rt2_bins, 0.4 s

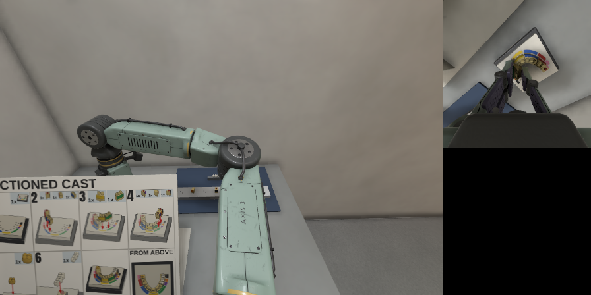R 598 379 64, 0 0 -100, 51 86 0, 15. Base. Camera 244 12 518, 83 12 -54, 14 -99 0

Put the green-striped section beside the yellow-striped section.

0 128 128 121 128 128 128 240 128 128 128
